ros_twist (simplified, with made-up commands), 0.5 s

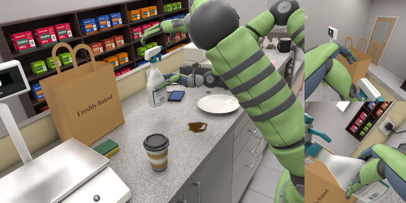R 749 82 155, 42 90 -12, 91 -42 1, 60, tips 14 4 147, 22 78 145, 5 79 145. L 706 87 359, 78 3 -62, -19 -94 -29, 106, tips 15 19 143, 23 -102 144, 6 -101 144. Camera 6 724 558, 70 -57 -44, -67 -73 -13

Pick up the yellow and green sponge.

right_twist: {linear: {x: 0.001, y: 0.000, z: -0.091}, angular: {x: -0.01, y: -0.02, z: 0.00}}
right_gripper: {position: 0.044}
right_thumb: {thumb_x: 0.000, thumb_y: 0.000, thumb_z: 0.000}
right_index: {index_x: 0.000, index_y: 0.000, index_z: 0.000}
right_middle: {middle_x: 0.000, middle_y: 0.000, middle_z: 0.000}
left_twist: {linear: {x: 0.010, y: 0.050, z: 0.005}, angular: {x: -0.09, y: 0.16, z: -0.23}}
left_gripper: {position: 0.106}
left_thumb: {thumb_x: 0.000, thumb_y: 0.000, thumb_z: 0.000}
left_index: {index_x: 0.000, index_y: 0.000, index_z: 0.000}
left_middle: {middle_x: 0.000, middle_y: 0.000, middle_z: 0.000}
